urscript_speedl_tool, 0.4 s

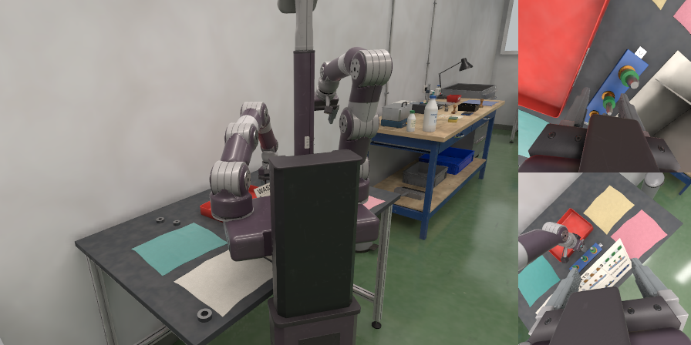R 212 294 1361, -11 84 53, 98 1 20, 94. L 27 643 1483, 0 100 0, 93 0 -36, 53. Base. Camera 761, -1 34 94, 100 4 0

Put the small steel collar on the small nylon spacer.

speedl(in_tool([0.000, -0.002, 0.000, 0.00, 0.00, 0.00]), a=5) # right
rq_move(0) # right
speedl(in_tool([-0.084, -0.180, -0.008, 0.01, 0.00, -0.42]), a=5) # left
rq_move(111) # left
set_base([0.000, 0.000, 0.000])
